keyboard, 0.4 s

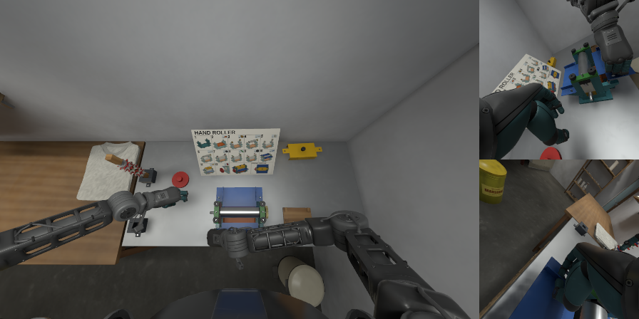R -84 810 -59, 13 98 14, -99 14 -7, 0, tips 18 38 107, 19 51 107, 7 45 63, -10 43 55. L -268 726 84, 1 100 0, -88 1 -47, 31, tips 16 -24 124, 24 -70 125, 6 -70 125, -10 -40 66. Base. Head 0 69. Camera 1722, 0 93 36, 100 0 0

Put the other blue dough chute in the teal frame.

R> a2 f8 w14 k1 index 0 -1 -1 L> x1
